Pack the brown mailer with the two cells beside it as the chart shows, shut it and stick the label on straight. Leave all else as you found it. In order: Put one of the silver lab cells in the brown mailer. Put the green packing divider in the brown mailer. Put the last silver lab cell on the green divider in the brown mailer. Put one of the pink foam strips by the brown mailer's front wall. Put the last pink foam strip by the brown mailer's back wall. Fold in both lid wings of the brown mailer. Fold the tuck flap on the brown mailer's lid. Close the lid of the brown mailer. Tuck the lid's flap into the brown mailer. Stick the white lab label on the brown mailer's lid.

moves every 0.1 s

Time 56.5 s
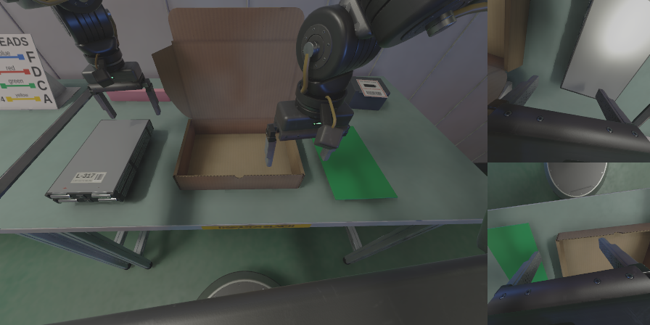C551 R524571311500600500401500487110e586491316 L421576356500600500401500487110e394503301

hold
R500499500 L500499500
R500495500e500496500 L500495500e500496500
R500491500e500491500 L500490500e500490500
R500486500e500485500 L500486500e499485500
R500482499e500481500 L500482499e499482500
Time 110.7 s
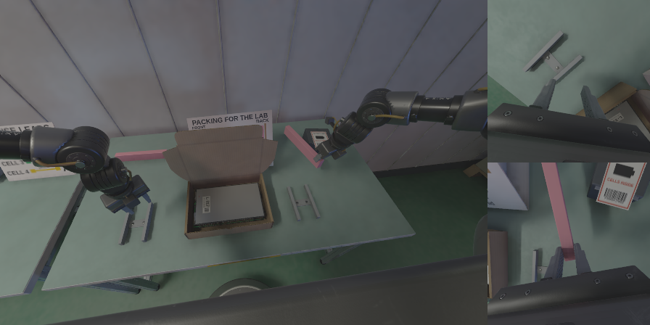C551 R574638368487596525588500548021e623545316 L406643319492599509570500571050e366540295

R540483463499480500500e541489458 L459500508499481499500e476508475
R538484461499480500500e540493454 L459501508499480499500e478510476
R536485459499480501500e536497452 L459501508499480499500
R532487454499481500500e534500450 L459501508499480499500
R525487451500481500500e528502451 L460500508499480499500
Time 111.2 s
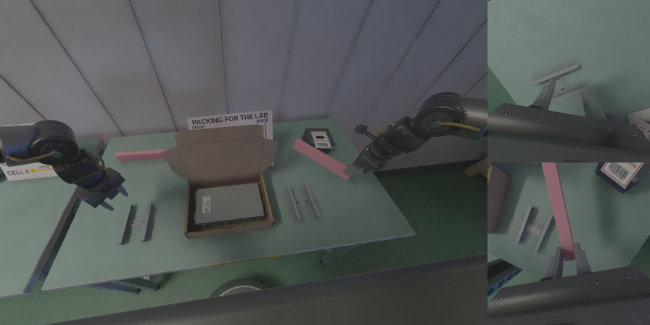C551 R592631347479596519566500575021e642542292 L385643323492600504542500591050e356543283

R508489449500480500500e521504459 L460500509500480499500
R491494449499480500500 L459502509500480498500
R472498456499480500500 L459502509500481498500
R458502464499480500500 L459502510500481498500
R449505473499480500500 L460502510500480499500
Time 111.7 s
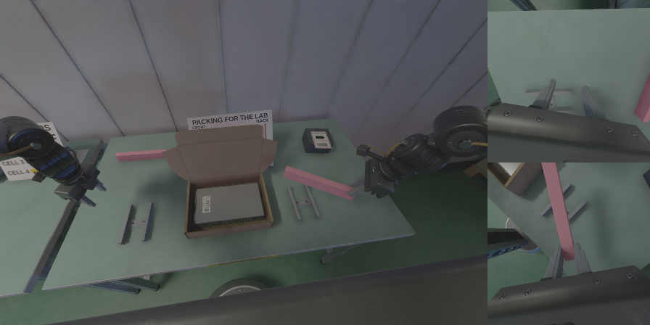C551 R582629325474596510537500593021e648543283 L365644328495600501509500600050e351544278

R446506479499481500500 L460502511500480499500
R445507483499480500500e470493551 L460502511500480499500
R444508485500480501500e462494554 L460502510500480499500
R444508487500480501500e457497554 L460503510500480499500
R444508489500481501500e450501553 L460504511501480498500
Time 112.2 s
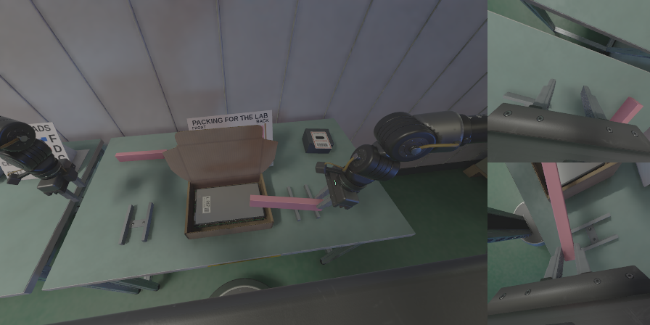C551 R554633317473596501503500600021e631541307 L345645333497600499473500596050e352547279

R444508491500483500500e445503551 L461506511501481498500
R444509493500486500500e440505547 L463508511501481499500
R444510494500491501500e438506541 L471511508500484500500
R444510496e440508534 L481512506500488500500
R445511497 L491508503501493500500
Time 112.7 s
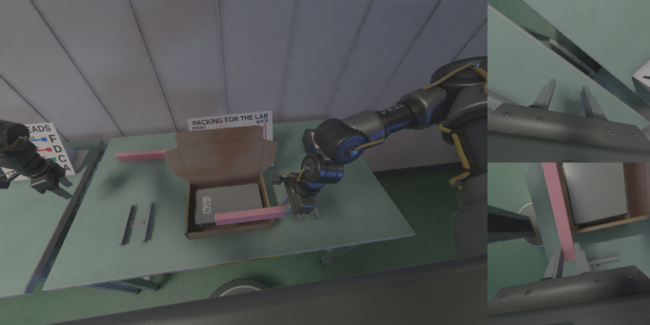C551 R526638313473596496486500599021e601544330 L330651337500600499448500586050e359556287

R448513497500500500500
R456514497
R468513498
R483508499
R495503500
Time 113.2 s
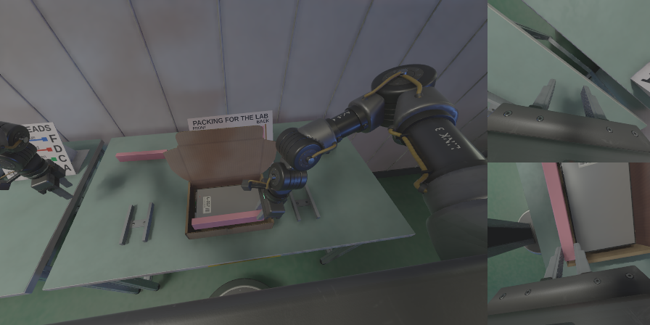C551 R509644312473596496486500599021e579550337 L330651337500600500447500585050e360557287

hold
hold
hold
hold
R498502499500500498500
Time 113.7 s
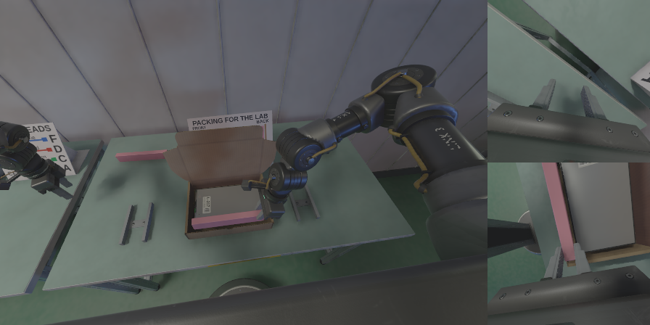C551 R509644313473596496486500599021e579550337 L330651337500600500447500585050e360556287

R497506497501501496500
R497512497501501494500
R499517498501500494500
R500520499501500494500
R501519500501500495500
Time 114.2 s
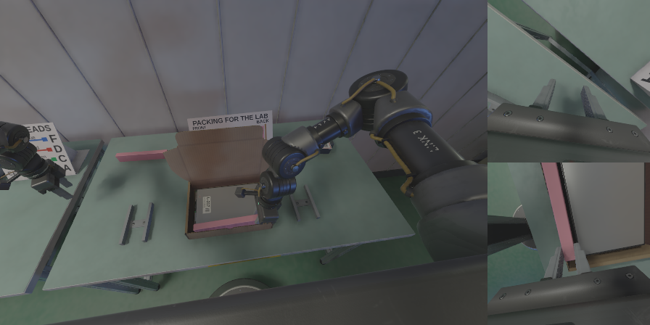C551 R508652312482598498487500599021e570554338 L330651337500600500447500585050e360556287

R501514500
R500509500500500498514
R500504501500500499509
hold
R500500501
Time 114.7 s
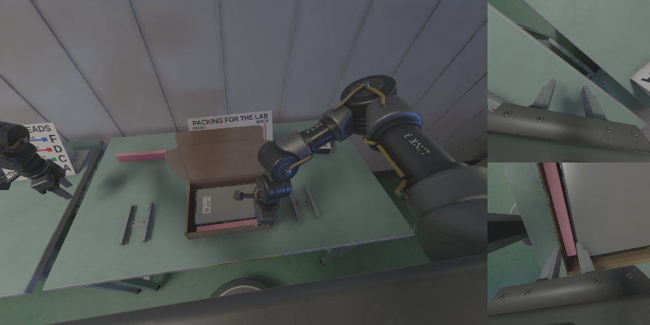C551 R508655312485599498487500599030e566557338 L330651337500600500447500585050e359556287

R500498501
R500489502500500502500e506490501
R500481503500501504520e512483501
R502480502500505503500
R504484500500510500500
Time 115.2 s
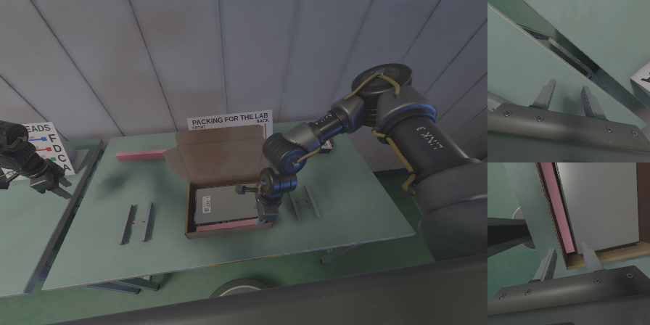C551 R508648313481598498491500600050e569551339 L330650337500600500447500585050e359556287

R508487499499515498500
R510487499500518498500
R514488499500520498500
R516489498500520498500
R517490498499520497500
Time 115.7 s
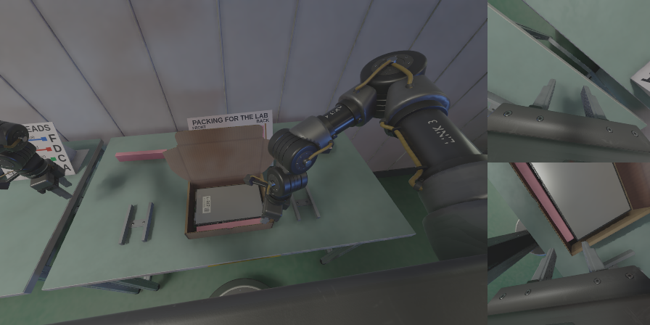C551 R515642312485599504524500597050e571545338 L330650337500600500447500585050e359556287

R517492497499519497500
R517493498499519497500
R518494498499520498500
R519494498499520498500e506488498
R520495498499520498500
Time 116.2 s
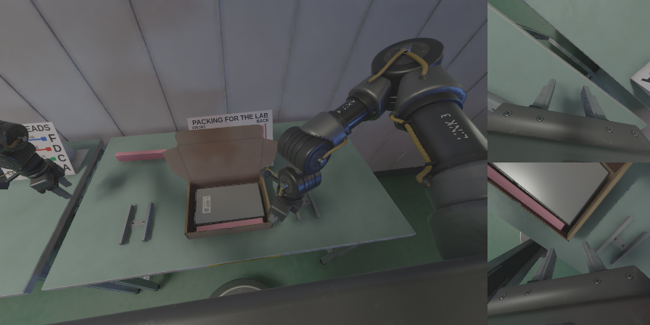C551 R524638311491599506555500583050e573539338 L330650337500600500447500585050e359556287

R519496498498519498500
R519496498498519498500
R519498499498520498500
R520498500498520498500
R519498501498520498500
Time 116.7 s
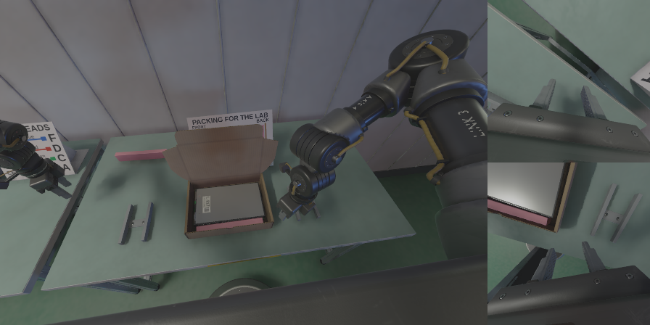C551 R533636311496600505580501559050e579536336 L330650337500600500447500585050e359556287

R519498501498519498500
R519499502498520498500
R519498502498520499500e519495494
R519498503498520499500e521493494
R518498503497519499500
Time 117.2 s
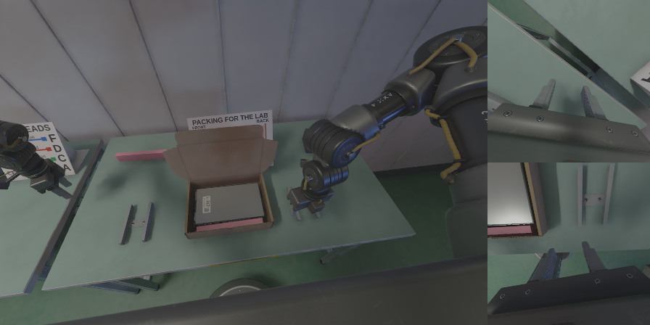C551 R543636312499600502596500528050e589535334 L330650337500600500447500585050e359556287

R515501503498516499500
R511502502499512500500
R506502500499506500500
R502500500
R500500500500500500500
hold
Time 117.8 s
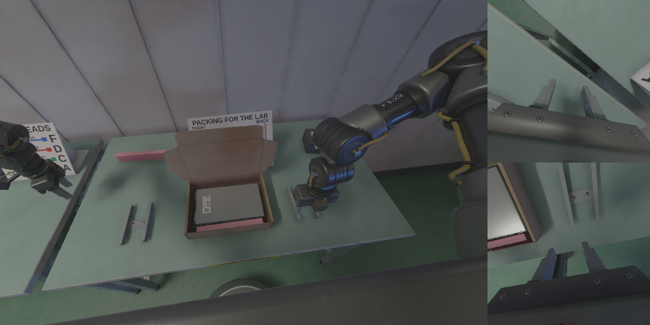C551 R547637313499600500599501514050e595535332 L330651337500600500447500585050e359556287

hold
B500500496
B500500485
B500500469
R502500500 L502499502 B500500454
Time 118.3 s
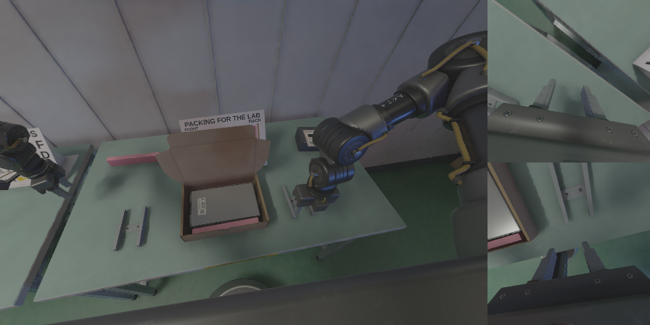C551 R547637313500600500599500514050e594535334 L330651337500600501447500585050e359556285

B500500443
L503499502 B500500435
R501500499 B500500430
B500500431
B500500434
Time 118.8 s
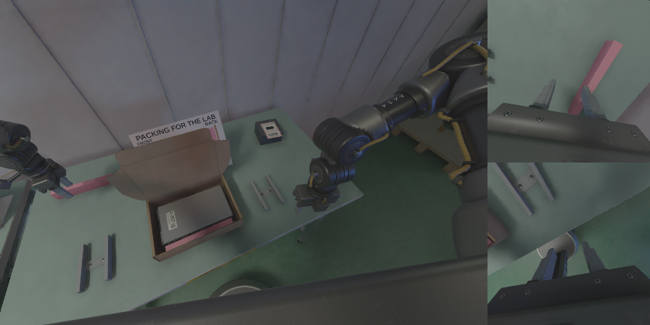C551 R547637313499600500599501514050e592535334 L330651338500600500447500585050e358557284

B500500442
B500500452
B500500466
L499500498 B500500481
L498500498
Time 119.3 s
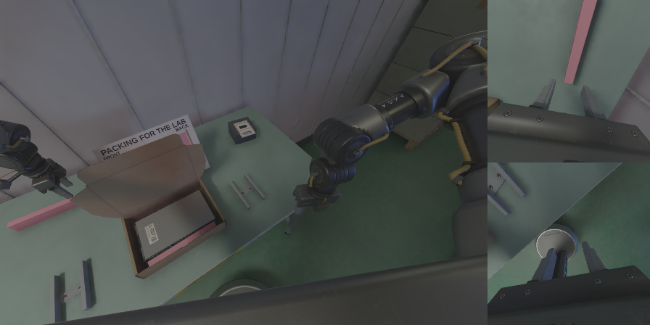C551 R547637312499600500599501514050e594535332 L330650337499600500447500585050e359556288

R498499500 L497500497
hold
L500500500
hold
hold
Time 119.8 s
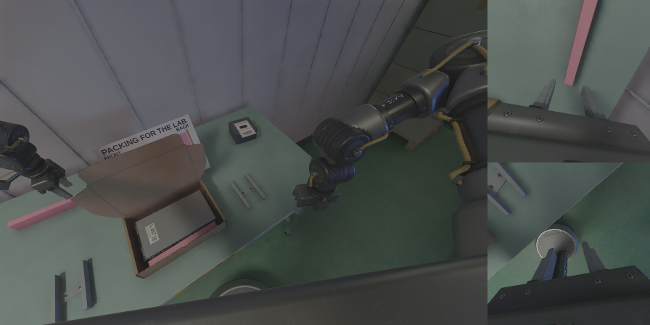C551 R547637313499600500599501514050e595535332 L330651337500600500447500585050e359556287

hold
hold
L499517499
L499533499500501500500
L499535499
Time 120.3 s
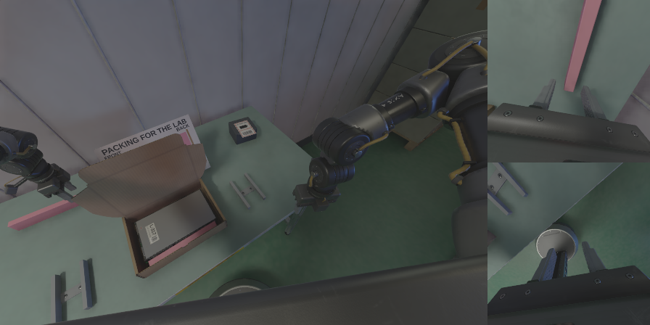C551 R547637313499600500599501514050e595535332 L330659337500600500448500585050e361561289

L499523500
L500511500
hold
hold
L500499500500500500465
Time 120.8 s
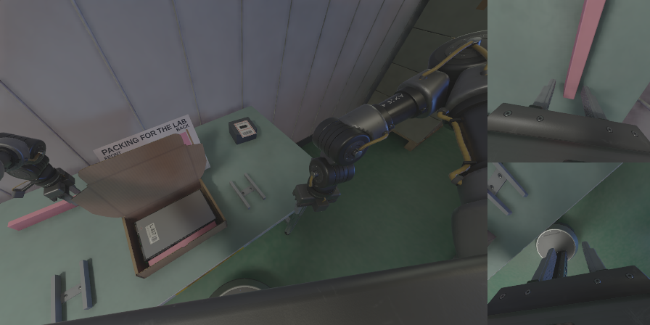C551 R547637313499600500599501514050e595535332 L330663337500600500448500585050e364567291

hold
hold
hold
hold
hold
L500497500500501500500
